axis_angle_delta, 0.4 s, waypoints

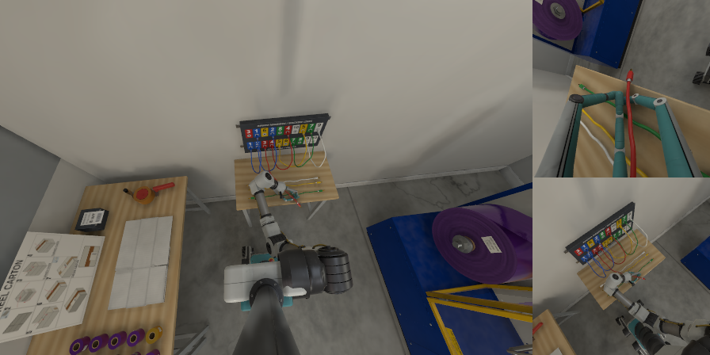R 442 -240 12, -18 -71 -68, 17 66 -73, 7, tips 0 -11 200, -6 1 192, 9 -9 187. Base. Camera 44 -8 1137, 44 -4 -89, -9 -100 0

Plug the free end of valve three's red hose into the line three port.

position: 0.2 0.4 2.2; gripper: 0.9; thumb: 0.0 0.2 -0.1; index: -0.6 -0.7 -0.4; middle: 0.0 0.4 0.2
base: 0.0 0.0 0.0
